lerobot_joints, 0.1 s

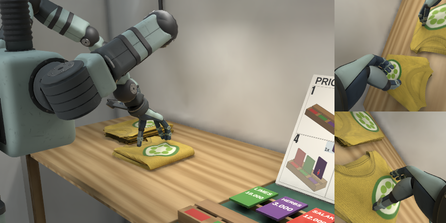R joints 113 -5 65 107 69 21 19, 450 50 55, 0 1 -100, 100 5 0, 81, tips 12 -11 103, 18 88 105, 3 89 105, -11 90 102. L joints 147 35 12 108 17 -16 -53, 510 266 128, -12 7 -99, -87 48 15, 32, tips 13 -17 104, 18 -62 105, 3 -61 105, -10 -62 102. Torso joints 671. Base. Camera -329 -1055 465, 59 77 -23, 79 -62 -5
{"right_j1.pos": 113.0, "right_j2.pos": -5.3, "right_j3.pos": 65.3, "right_j4.pos": 106.9, "right_j5.pos": 69.5, "right_j6.pos": 21.2, "right_j7.pos": 18.9, "right_grip.pos": 100, "right_thumb_x.pos": 12.2, "right_thumb_y.pos": -10.8, "right_thumb_z.pos": 103.1, "right_index_x.pos": 17.5, "right_index_y.pos": 87.7, "right_index_z.pos": 104.7, "right_middle_x.pos": 3.5, "right_middle_y.pos": 89.4, "right_middle_z.pos": 105.1, "right_ring_x.pos": -10.9, "right_ring_y.pos": 89.9, "right_ring_z.pos": 102.2, "left_j1.pos": 147.3, "left_j2.pos": 34.9, "left_j3.pos": 12.3, "left_j4.pos": 107.8, "left_j5.pos": 16.9, "left_j6.pos": -16.2, "left_j7.pos": -53.2, "left_grip.pos": 40, "left_thumb_x.pos": 12.6, "left_thumb_y.pos": -16.7, "left_thumb_z.pos": 104.3, "left_index_x.pos": 18.0, "left_index_y.pos": -61.8, "left_index_z.pos": 104.9, "left_middle_x.pos": 3.3, "left_middle_y.pos": -61.3, "left_middle_z.pos": 104.7, "left_ring_x.pos": -10.5, "left_ring_y.pos": -62.2, "left_ring_z.pos": 102.2, "t1.pos": 671.5, "forward.pos": 0.0, "left.pos": 0.0, "turn_left.pos": 0.0}

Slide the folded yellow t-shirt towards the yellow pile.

{"right_j1.pos": 112.9, "right_j2.pos": -6.4, "right_j3.pos": 64.1, "right_j4.pos": 106.2, "right_j5.pos": 69.1, "right_j6.pos": 21.0, "right_j7.pos": 20.4, "right_grip.pos": 100, "right_thumb_x.pos": 12.4, "right_thumb_y.pos": -10.9, "right_thumb_z.pos": 103.0, "right_index_x.pos": 17.5, "right_index_y.pos": 89.5, "right_index_z.pos": 104.5, "right_middle_x.pos": 3.6, "right_middle_y.pos": 89.6, "right_middle_z.pos": 104.7, "right_ring_x.pos": -10.9, "right_ring_y.pos": 89.9, "right_ring_z.pos": 102.2, "left_j1.pos": 148.7, "left_j2.pos": 36.0, "left_j3.pos": 11.6, "left_j4.pos": 109.2, "left_j5.pos": 18.1, "left_j6.pos": -13.3, "left_j7.pos": -49.8, "left_grip.pos": 40, "left_thumb_x.pos": 12.5, "left_thumb_y.pos": -16.5, "left_thumb_z.pos": 104.3, "left_index_x.pos": 17.6, "left_index_y.pos": -62.2, "left_index_z.pos": 104.9, "left_middle_x.pos": 3.6, "left_middle_y.pos": -61.9, "left_middle_z.pos": 105.3, "left_ring_x.pos": -10.4, "left_ring_y.pos": -61.7, "left_ring_z.pos": 102.2, "t1.pos": 671.4, "forward.pos": 0.2, "left.pos": 0.2, "turn_left.pos": 0.0}
